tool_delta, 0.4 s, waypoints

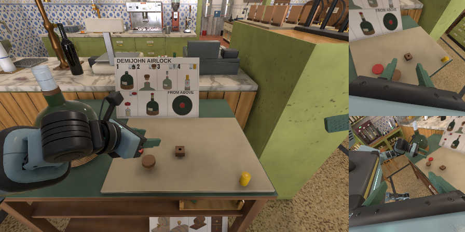R 203 121 109, -88 43 19, 30 19 94, 110. L -73 307 321, 52 59 61, 77 -1 -64, 51. Head 15 36. Camera 480, 0 59 81, 100 0 0

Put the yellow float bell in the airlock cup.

R500500500500500500500 L511625582467501525500 E500500
